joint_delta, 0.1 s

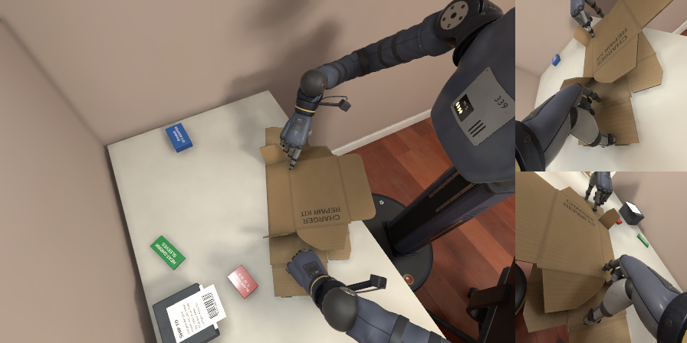R joints 25 36 -33 115 56 -76 -13, 454 -117 43, -3 1 -100, 53 85 -1, 69, tips 15 -12 123, 15 100 125, 6 44 74, -10 40 67, -21 39 59. L joints 73 62 -98 98 109 -40 -56, 488 239 17, 4 1 -100, -26 97 0, 50, tips 16 -3 124, 15 -92 125, 6 -43 74, -10 -41 66, -22 -39 60. Torso joints 732. Base. Camera 623 381 776, -4 -52 -85, -100 9 0

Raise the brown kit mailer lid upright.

R545497531446588483467496t500501500i502492502m500500500r500500500l500500500 L490490494485499501490485t497491500i502508501m500500500r500500500l500500500 T499 B500500500
